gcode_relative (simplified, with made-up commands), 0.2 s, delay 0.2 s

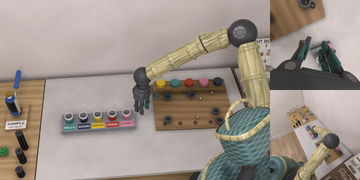R 713 -74 104, 0 1 -100, -31 95 1, 34. Base. Camera -207 633 1551, 54 -39 -75, -59 -81 0

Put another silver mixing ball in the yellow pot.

G91 G1 X-26.5 Y-42.4 Z-0.9 A0.0 B0.3 C-6.4 S34.1
